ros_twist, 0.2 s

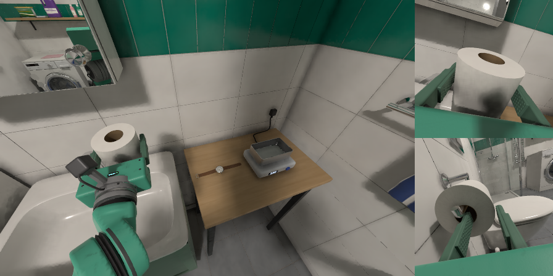R -14 -758 690, -95 -31 0, -31 95 0, 46. L 537 218 1141, 93 37 0, 37 -93 0, 91. Base. Head 0 42. Camera 284 0 1390, 74 0 -67, 0 -100 0

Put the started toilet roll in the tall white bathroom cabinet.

right_twist: {linear: {x: 0.095, y: 0.121, z: 0.049}, angular: {x: 0.00, y: 0.00, z: 0.00}}
right_gripper: {position: 0.046}
left_twist: {linear: {x: 0.000, y: 0.000, z: 0.000}, angular: {x: 0.00, y: 0.00, z: 0.00}}
left_gripper: {position: 0.087}
cmd_vel: {linear: {x: 0.000, y: 0.000}, angular: {z: 0.00}}
head: {pan: 0.00, tilt: 0.00}
